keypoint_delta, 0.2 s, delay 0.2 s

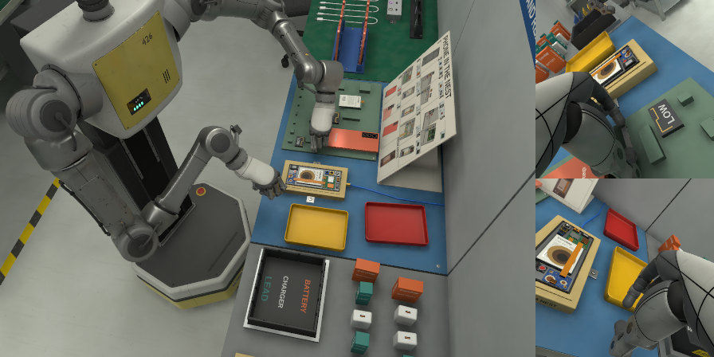R -52 985 629, 10 99 -4, 91 -11 -40, 9, tips 17 33 122, 18 69 123, 7 47 80, -11 43 71. L 99 1045 851, -1 100 -3, 18 3 98, 19, tips 16 -26 122, 17 -75 124, 7 -47 79, -11 -43 71. Base. Camera 1860, -5 82 57, 100 6 0

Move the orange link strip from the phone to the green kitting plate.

R500500500496500502504499498t500500500i500500500m500500500r500500500 L501477493500500504498499495t500500500i500500500m500500501r500500500 B500500500
